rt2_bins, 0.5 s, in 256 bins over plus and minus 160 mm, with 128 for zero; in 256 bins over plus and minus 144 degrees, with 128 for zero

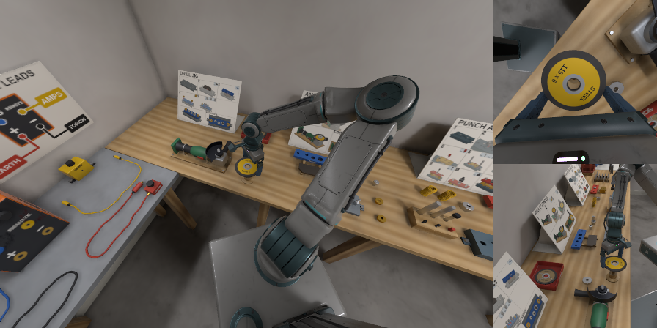R 437 -21 106, 0 0 -100, 98 22 0, 109. Camera -5 130 699, 60 -17 -79, -27 -96 0

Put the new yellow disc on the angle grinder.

0 145 142 156 128 128 174 23
